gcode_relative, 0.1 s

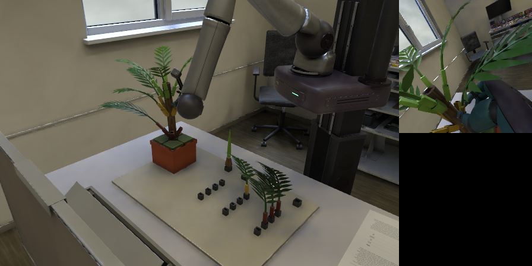R 482 -137 275, 42 -78 -47, -86 -51 7, 1, tips 16 35 124, 16 57 125, 7 45 63, -10 42 56, -22 42 51. Base. Camera 666 879 673, -22 -86 -45, -97 25 -1

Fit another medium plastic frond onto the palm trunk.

G91 G1 X0.0 Y0.0 Z0.0 A0.0 B0.0 C0.0 S0.6
